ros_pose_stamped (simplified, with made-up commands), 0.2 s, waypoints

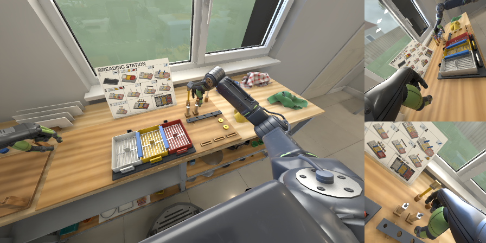R 593 -301 923, 0 0 -100, 100 2 0, 44, tips 15 6 124, 15 87 125, 6 44 74, -10 40 66, -21 39 59. L 482 336 979, 14 -21 -97, -56 79 -26, 9, tips 15 -30 125, 16 -64 125, 6 -43 74, -10 -40 66, -21 -39 60. Base. Camera 96 -27 1371, 62 -23 -75, -35 -94 0
right_pose: {position: {x: 0.5926, y: -0.3008, z: 0.9228}, orientation: {x: 0.700, y: 0.714, z: -0.002, w: 0.001}}
right_gripper: {position: 0.0441}
right_thumb: {thumb_x: 0.0151, thumb_y: 0.0064, thumb_z: 0.1239}
right_index: {index_x: 0.0150, index_y: 0.0871, index_z: 0.1254}
right_middle: {middle_x: 0.0061, middle_y: 0.0437, middle_z: 0.0742}
right_ring: {ring_x: -0.0098, ring_y: 0.0404, ring_z: 0.0656}
right_little: {little_x: -0.0213, little_y: 0.0390, little_z: 0.0593}
left_pose: {position: {x: 0.4824, y: 0.3356, z: 0.9790}, orientation: {x: -0.299, y: 0.945, z: -0.124, w: 0.035}}
left_gripper: {position: 0.0089}
left_thumb: {thumb_x: 0.0151, thumb_y: -0.0298, thumb_z: 0.1246}
left_index: {index_x: 0.0157, index_y: -0.0641, index_z: 0.1251}
left_middle: {middle_x: 0.0060, middle_y: -0.0433, middle_z: 0.0744}
left_ring: {ring_x: -0.0098, ring_y: -0.0399, ring_z: 0.0659}
left_little: {little_x: -0.0212, little_y: -0.0389, little_z: 0.0596}
base: {forward: 0.0000, left: 0.0000, turn_left: 0.000}

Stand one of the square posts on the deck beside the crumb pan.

right_pose: {position: {x: 0.5940, y: -0.3026, z: 0.9178}, orientation: {x: 0.705, y: 0.709, z: -0.001, w: 0.004}}
right_gripper: {position: 0.0445}
right_middle: {middle_x: 0.0061, middle_y: 0.0437, middle_z: 0.0743}
right_ring: {ring_x: -0.0098, ring_y: 0.0403, ring_z: 0.0654}
right_little: {little_x: -0.0207, little_y: 0.0388, little_z: 0.0586}
left_pose: {position: {x: 0.4824, y: 0.3356, z: 0.9791}, orientation: {x: -0.299, y: 0.945, z: -0.125, w: 0.035}}
left_gripper: {position: 0.0088}
left_index: {index_x: 0.0156, index_y: -0.0638, index_z: 0.1250}
left_middle: {middle_x: 0.0057, middle_y: -0.0438, middle_z: 0.0738}
left_ring: {ring_x: -0.0099, ring_y: -0.0400, ring_z: 0.0658}
left_little: {little_x: -0.0209, little_y: -0.0388, little_z: 0.0597}
base: {forward: 0.0000, left: -0.0001, turn_left: 0.000}
